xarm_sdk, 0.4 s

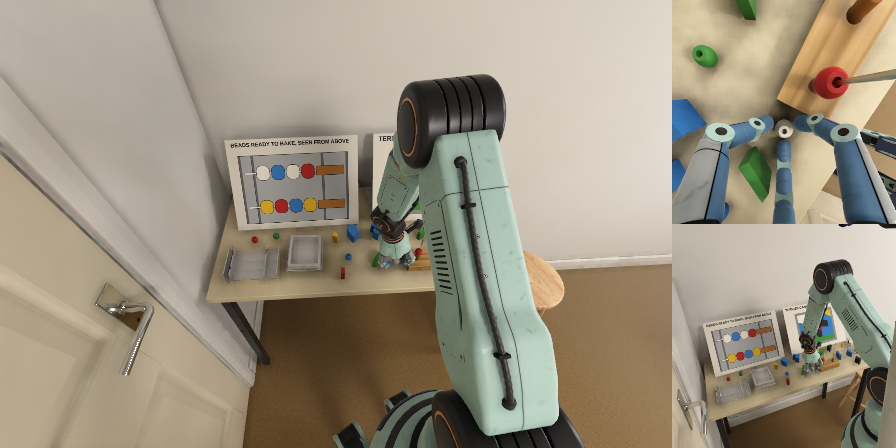R 392 -228 780, 0 -26 -97, -89 44 -12, 28, tips 0 -22 146, 19 11 146, -19 11 147. Base. Camera 42 173 1519, 58 -31 -75, -47 -88 0
arm.set_servo_cartesian([391.9, -227.8, 779.9, -172.8, -13.2, -118.2])
arm.set_gripper_position(169)
arm.move_thumb(0.0, -22.4, 146.4)
arm.move_index(18.9, 11.0, 146.3)
arm.move_middle(-19.1, 11.2, 146.6)
base.move(0.0, 0.0, 0.0)

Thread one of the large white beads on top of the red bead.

arm.set_servo_cartesian([391.4, -228.7, 775.9, -172.8, -13.2, -118.1])
arm.set_gripper_position(91)
arm.move_thumb(0.0, -14.0, 146.5)
arm.move_index(12.7, 7.8, 146.4)
arm.move_middle(-12.6, 7.7, 146.8)
base.move(-0.2, -0.1, 0.0)
